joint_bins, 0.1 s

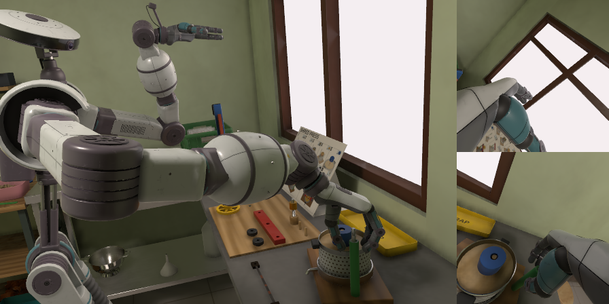R joints 81 81 -85 102 46 -59 68, 646 -613 161, 3 -6 -100, 84 -54 5, 34, tips 21 31 153, 33 86 154, 9 85 155. L joints 75 16 -16 134 17 -110 112, 610 95 720, 71 -68 -17, -69 -72 3, 119, tips 21 14 152, 30 -130 154, 6 -130 154. Torso joints 555. Base. Camera 109 -1245 631, 35 90 -26, 92 -38 -11

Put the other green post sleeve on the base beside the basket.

129 129 129 129 130 126 126 74 128 127 128 128 128 128 128 128 128 128 128 128 128 128 128 128 255 128 128 128 128 128 128 128 128 128 128 128 128 128
